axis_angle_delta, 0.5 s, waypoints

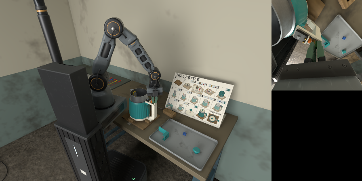R 226 -292 205, 0 -1 -100, 51 -86 1, 7. Base. Camera -554 -617 736, 76 45 -47, 48 -87 -6

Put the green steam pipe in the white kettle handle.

position: 0.0 0.0 0.0; gripper: 1.3
base: 0.0 0.0 0.0
